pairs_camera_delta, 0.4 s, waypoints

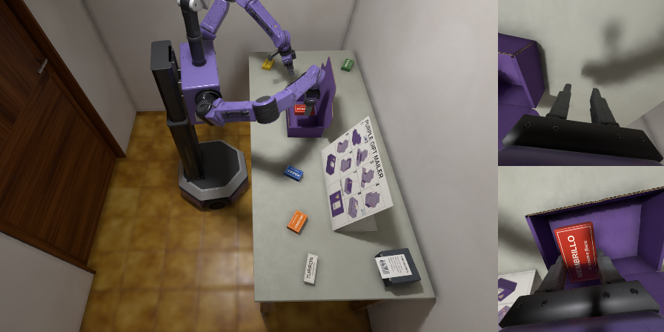R 292 -289 1445, 1 53 84, 1 -84 53, 54. L 238 -540 1612, 35 50 79, 1 -85 53, 37. Base. Camera 1193, -1 -53 -85

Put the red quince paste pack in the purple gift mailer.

R: position x=+1 y=+39 z=+59 rotation rx=+0.0 ry=+0.0 rz=+0.0 grip=-10 | L: position x=+0 y=+0 z=+0 | base forward=+0 left=+0 turn_left=+0.0
